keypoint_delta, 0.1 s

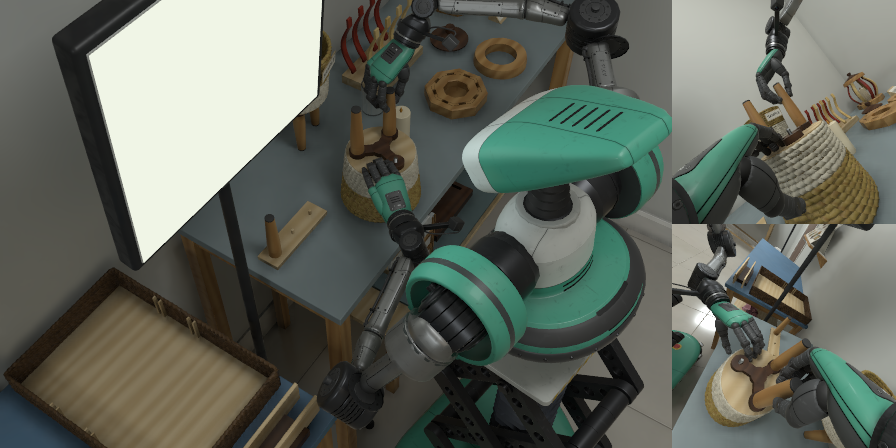R 64 1264 1332, 2 100 0, -80 1 -60, 15, tips 14 33 124, 22 64 125, 3 62 124, -12 59 122, -28 61 110. L 54 1391 1205, -18 65 74, 24 76 -61, 78, tips 15 0 124, 21 -93 125, 4 -93 125, -12 -94 121, -28 -95 107. Base. Camera 1506, -3 78 62, 100 4 0

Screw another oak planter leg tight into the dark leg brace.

R498500500491501482507501515t505529487i498482493m501492497r500499500l500500500 L498504501499491506506517490t500500501i500501500m500512500r500500500 B500500500
